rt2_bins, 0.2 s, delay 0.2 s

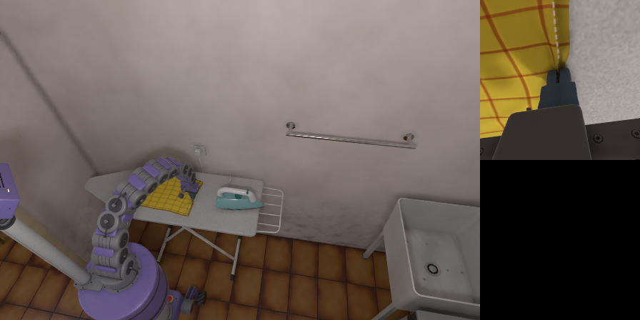R 577 -148 893, 1 -1 -100, -6 -100 1, 2. Base. Camera -303 -653 2419, 61 14 -78, 18 -98 -3

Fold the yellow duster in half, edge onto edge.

0 129 131 135 128 128 128 250 128 128 128
